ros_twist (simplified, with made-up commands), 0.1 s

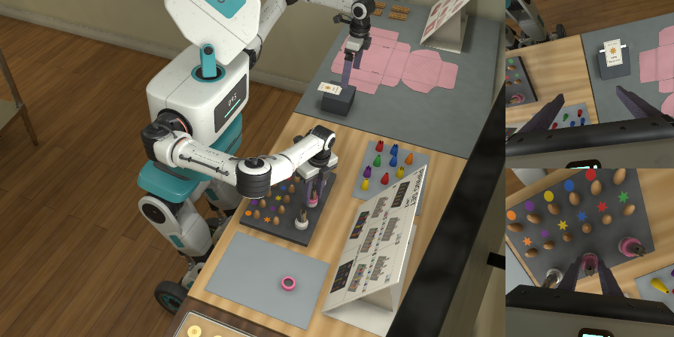R 438 3 49, 0 -1 -100, 47 88 -1, 41. L 390 459 233, 0 0 -100, 0 100 0, 128. Base. Camera 699 -1017 1223, -30 64 -71, 90 44 2

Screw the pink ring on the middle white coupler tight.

right_twist: {linear: {x: 0.000, y: 0.000, z: 0.000}, angular: {x: 0.00, y: -0.02, z: -1.99}}
right_gripper: {position: 0.035}
left_twist: {linear: {x: 0.000, y: 0.000, z: 0.000}, angular: {x: 0.00, y: 0.00, z: 0.00}}
left_gripper: {position: 0.128}
cmd_vel: {linear: {x: 0.000, y: 0.000}, angular: {z: 0.00}}
